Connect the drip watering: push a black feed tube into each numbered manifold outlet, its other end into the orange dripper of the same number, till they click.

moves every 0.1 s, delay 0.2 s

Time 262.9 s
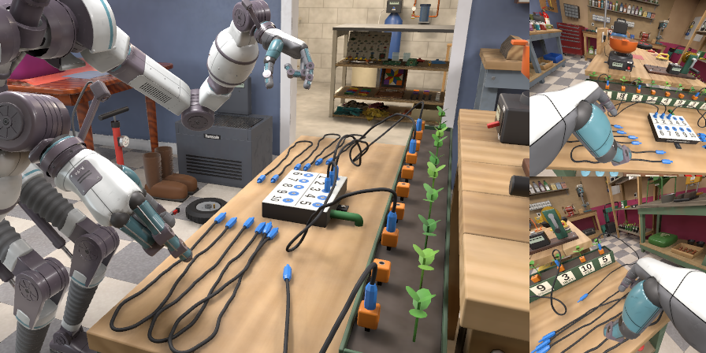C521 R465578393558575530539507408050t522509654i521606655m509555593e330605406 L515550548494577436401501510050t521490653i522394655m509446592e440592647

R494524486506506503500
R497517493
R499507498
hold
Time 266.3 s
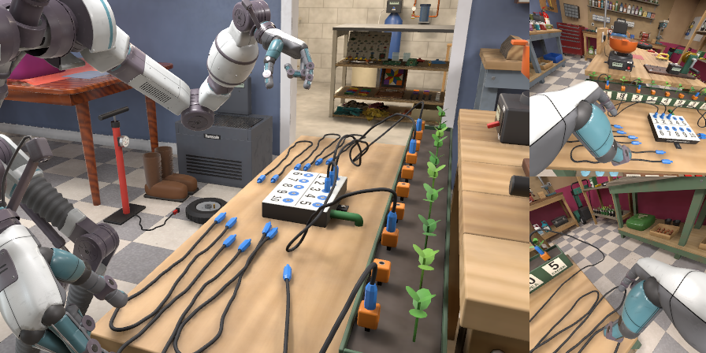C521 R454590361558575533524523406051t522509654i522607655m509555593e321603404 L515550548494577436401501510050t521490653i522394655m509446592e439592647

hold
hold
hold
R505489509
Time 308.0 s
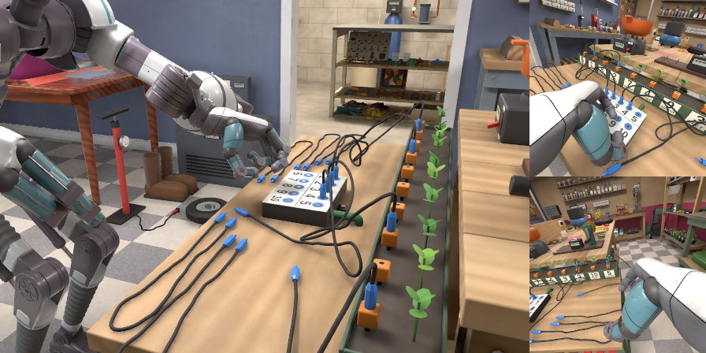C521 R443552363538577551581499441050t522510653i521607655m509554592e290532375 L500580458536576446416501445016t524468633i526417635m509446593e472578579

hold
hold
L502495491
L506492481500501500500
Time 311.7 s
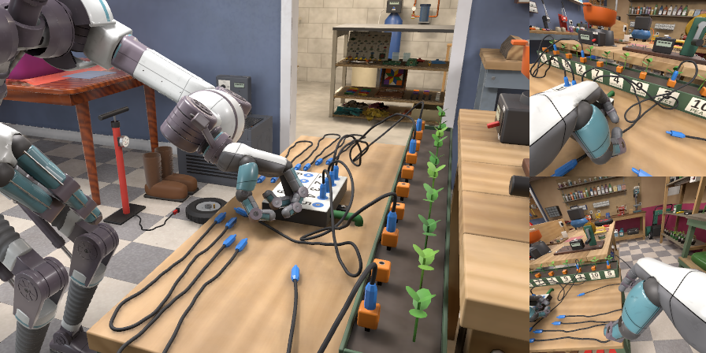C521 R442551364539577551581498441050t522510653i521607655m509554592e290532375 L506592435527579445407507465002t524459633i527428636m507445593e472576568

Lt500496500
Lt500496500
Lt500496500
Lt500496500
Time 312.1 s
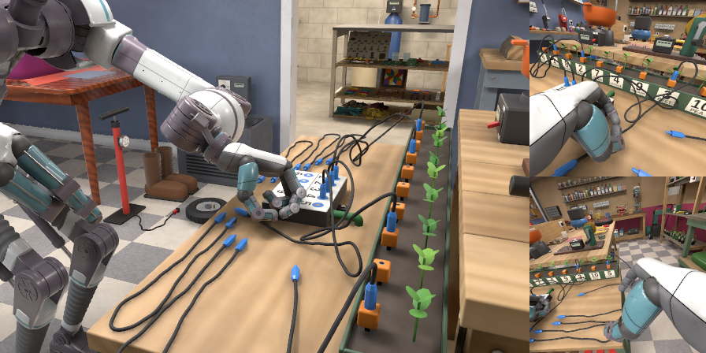C521 R442551364539577551581498441050t522510653i521607655m509554592e290532375 L506592435527579445407507465000t524454633i528434636m507445593e472576568

Lt500499499i500502499m501501500
Lt500499499i500503498m502501498
L501531495m502500496
L506530485493505506500
L510530472493510505500m501500496
L512530462493515505500m501501497e497505499
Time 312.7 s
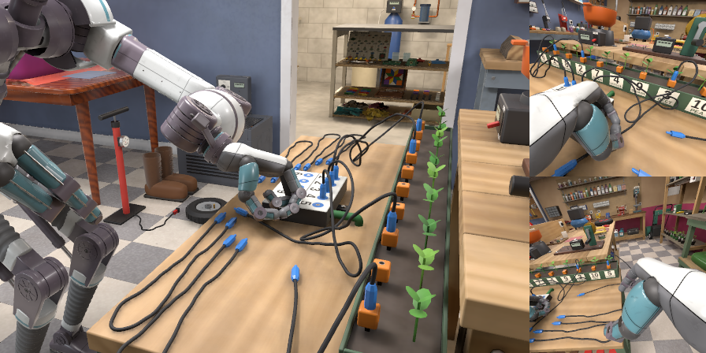C521 R442551364539577551581498441050t522510653i521607655m509554592e290532375 L506592435527579445407507464000t524451633i528435635m507444591e472576568

R504506496501500501500 L512524460493518505500m501501498e500501500
L506502468494518503500t500497499i500503500e503494500
L501501472495517501500t501493497i501507498m500500498e501496496
R500500500 L500501476497513500500t502489495i502510495m500500497e500496495
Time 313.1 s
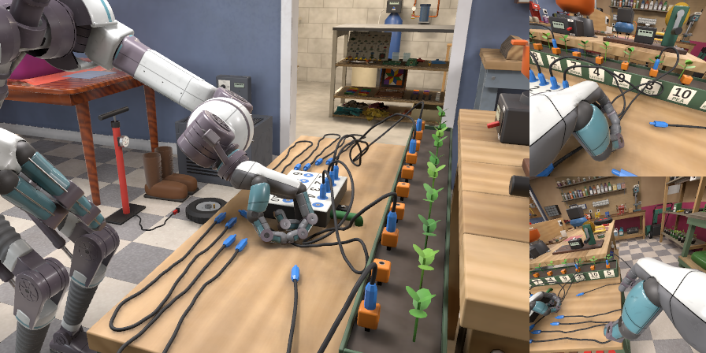C521 R444553363538577552581499441050t522510653i521607655m509554592e290532375 L510599422514578439402503482000t524452633i528436634m509445587e472575565

L500502482498508500500m500500496e500497494
L499501485498506500500m500500496
L499500488499504500500i502510495m500500497
L499500492499502500500m500499497
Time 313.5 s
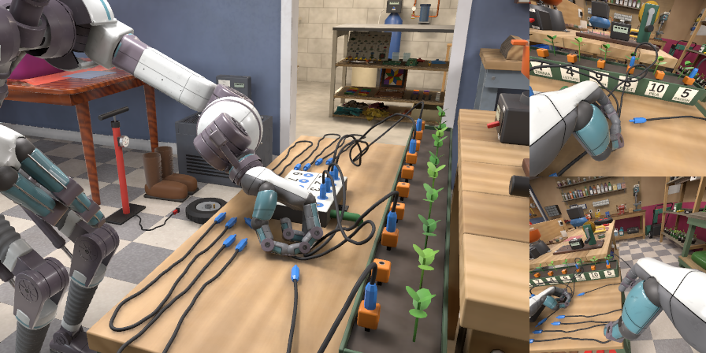C521 R443552363538577552581499441050t522510653i521607655m509554592e290532375 L509598412502576435400503501000t524451633i528437634m509446583e473572563

Lt502489495
Li502510494
hold
Lt502488494
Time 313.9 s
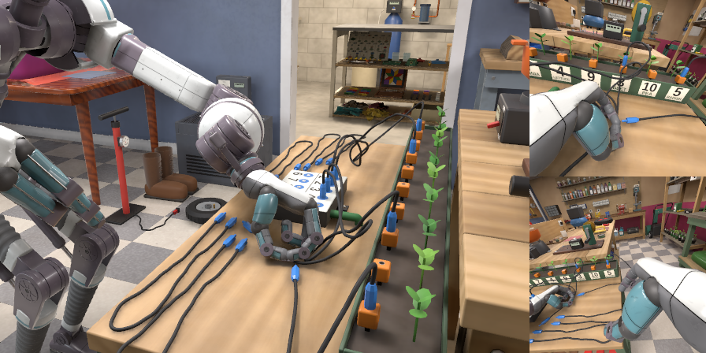C521 R443552363538577552581499441050t522510653i521607655m509554592e290532375 L509598408499575434400503504000t524451633i528437635m509445579e473572561

hold
L500501500
L500502500
hold
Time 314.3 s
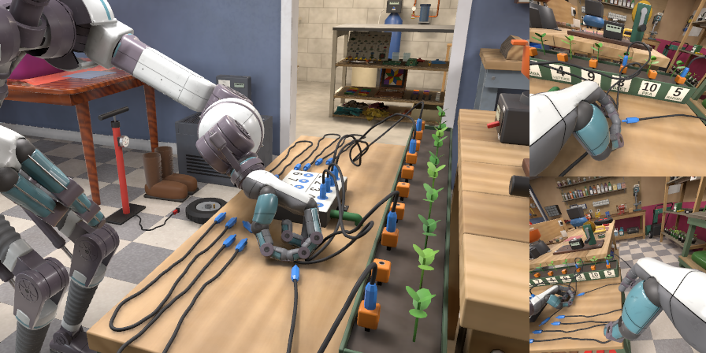C521 R443552363538577552581499441050t522510653i521607655m509554592e290532375 L509598408499575434400503504000t524451633i529437635m509445579e473572561

hold
hold
hold
hold
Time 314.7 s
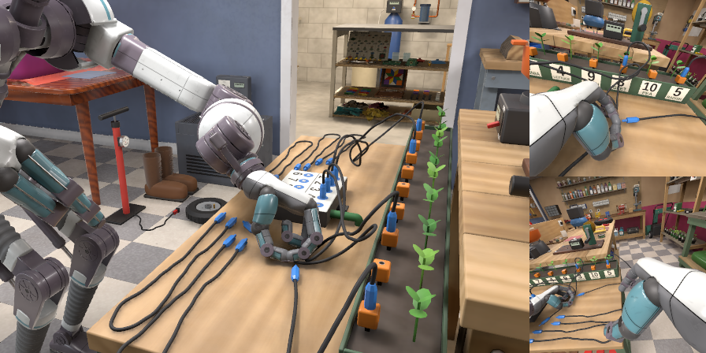C521 R443552364538577552581499441050t522510653i521607655m509554592e290532375 L509598408499575434400503504000t524451633i529437635m509445579e473572561

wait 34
L499500500t502489494
L499499500t501494496i500504496m500500502
L500498500t501506501i499491499m500500507
L501495501t500515502i498481501m500503510
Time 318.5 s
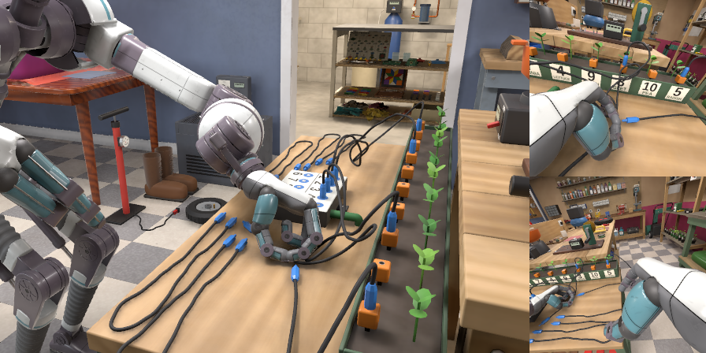C521 R443552363538577552581499441050t522510653i521607655m509554592e290532375 L509598408499575434400503504000t524451633i529437635m509445579e473572561

L501491502t500516502i497482501m499502510
L500485503m499500507
L500476505t500504499e508486504
L500470506
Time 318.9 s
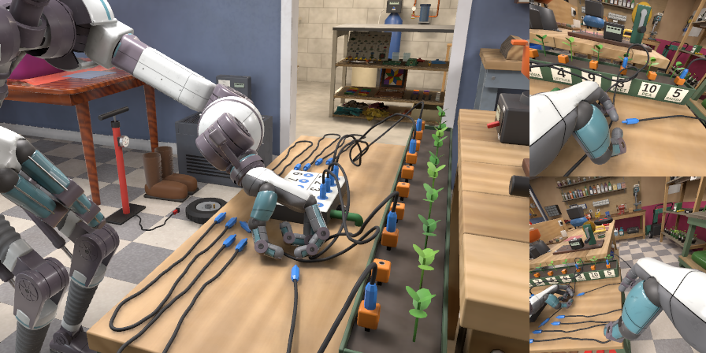C521 R443552363538577552581499441050t522510653i521607655m509554592e290532375 L509596409499575434400503504009t524463635i527421635m509447589e473572561

L501478504
L499493501501501501500
L500500499
hold
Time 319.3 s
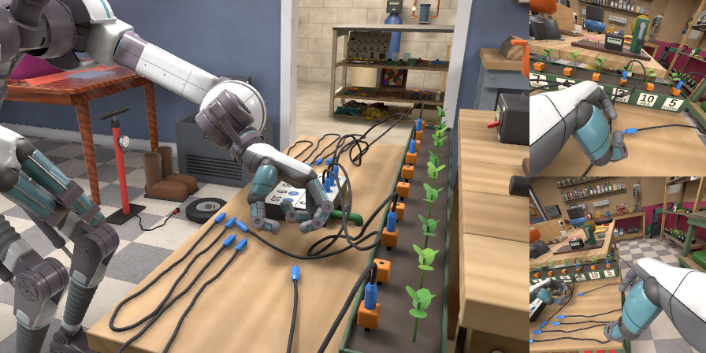C521 R443552364538577552581499441050t522510653i521607655m509554592e290532375 L509586411500575434400503504015t524467634i526417635m508446593e476567563

hold
hold
L500499500
L500499500
L500499500
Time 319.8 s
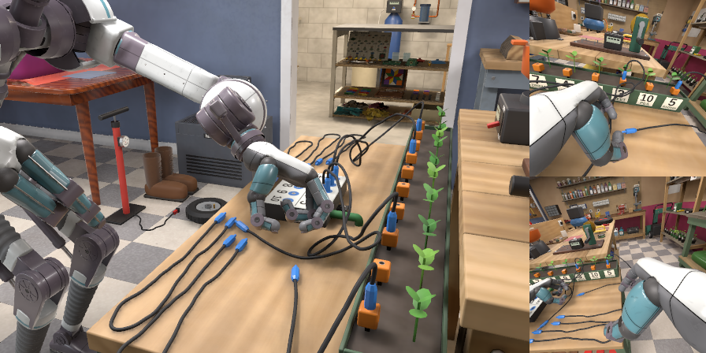C521 R443552364538577552581499441050t522510653i521607655m509554592e290532375 L509586411498575434400502505015t524467634i526417635m508446593e476566563

hold
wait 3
Re500508501
Re504516501
Re504522502
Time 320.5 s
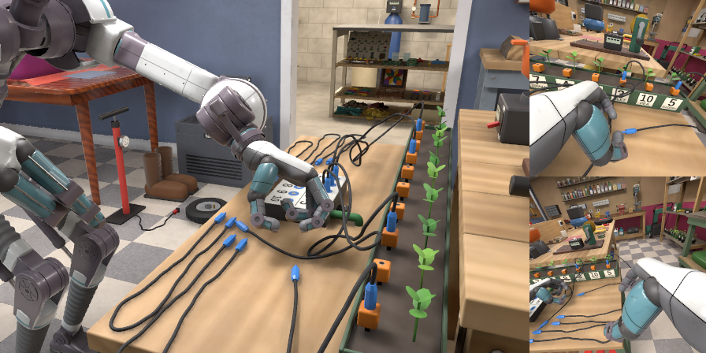C521 R443552363538577552581499441050t522510653i521607655m509554592e290532375 L509586411498575434400502505015t524467634i526417635m508446593e476566563

Re506523502
R500500500e506525503
Re508525503
Re510527504
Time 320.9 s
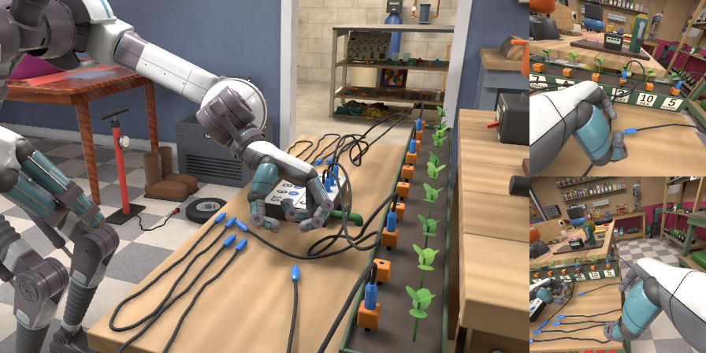C521 R443552363538577552581499441050t522510653i521607655m509554592e292540376 L509586411498575434400502505015t524467634i526417635m508446593e476566562

R500500500e511528505
Re510526505
hold
hold
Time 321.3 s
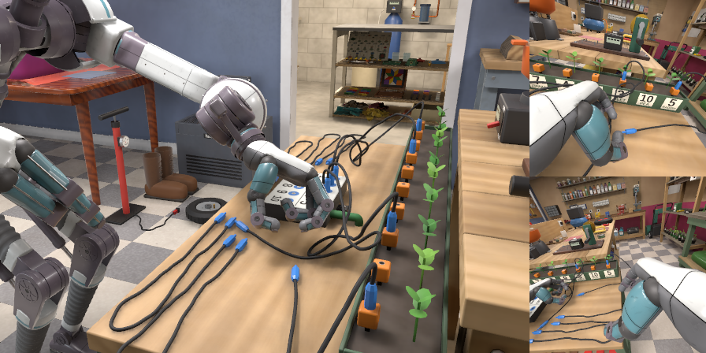C521 R443552363538576552581499441050t522510653i521607655m509554592e296552378 L509586411498575434400502505015t524467634i526417635m508446593e476566563

hold
hold
hold
Rt500502500i500498500 L488493507t500502500i500498500
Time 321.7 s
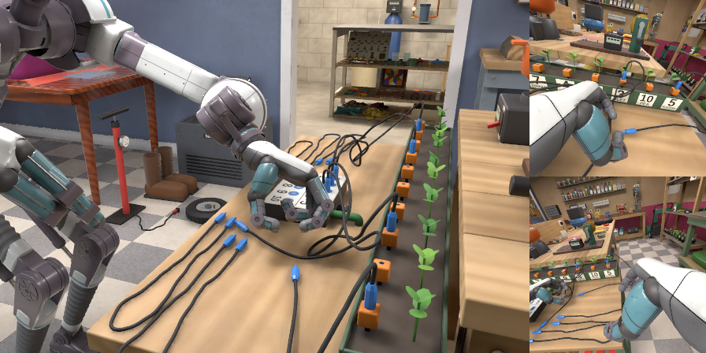C521 R443552364538577552581499441050t522510653i521607655m509554592e298555378 L509586411498575434400502505015t524467634i526417635m508446593e476566562

Rt500505496i500494494 L475486514t500506500i499495500e502500513
Rt501508489i501491488 L465480520t500509501i499492500e504498516
Rt502510483i502491485 L461477524t499510505i498490505e504498517
Rt502508485i503492487 L463477530t496510511i498493509e504498522
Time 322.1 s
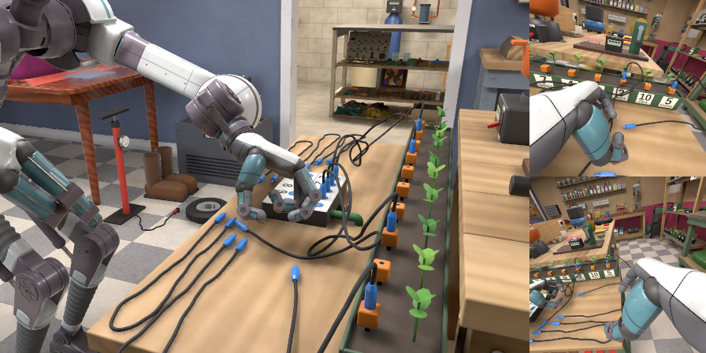C521 R443552363538577552581499441043t522514651i522601651m509554592e298555378 L502582415499575434400502505021t524471634i525413635m508446593e476567565

R501500501t501508491i502491493 L471478537t497510514i497490515e505496529
R507495510t500508496i501491497 L484482546t499507512i498493513e506495539
R514492520500499500500t500504499i500497500 L497485551501502501500t502507508e505494548
R522501531500495500500t500505500i500497500e515496495 L507489554i500496503e503493553
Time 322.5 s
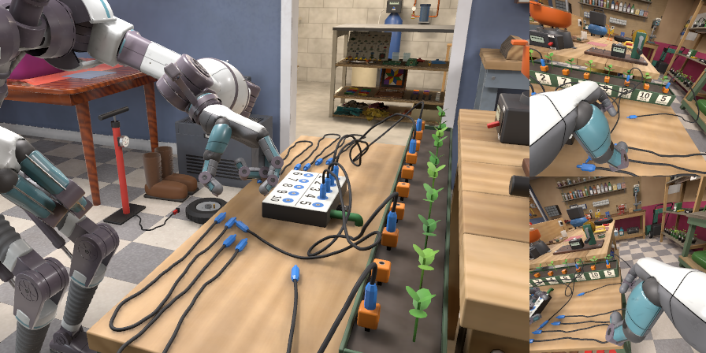C521 R444552364538576552581499441025t524526634i525589636m509554592e298555378 L488572429499575434400503505042t521485647i522399649m508446593e478566575

R528513537500491500500t500496501i500498499e525507497 L511490554t502502502e500492555
R531522540500486500500t500502498i501492497m500500498e534519499 L513492553t501501501e498491556
R530523539500483500500t500501500i500499500m500500501e540526502 L513491553t499501500e496489556
R528523538500482500500t500504500 L513492553501501501500t498501500e493488557
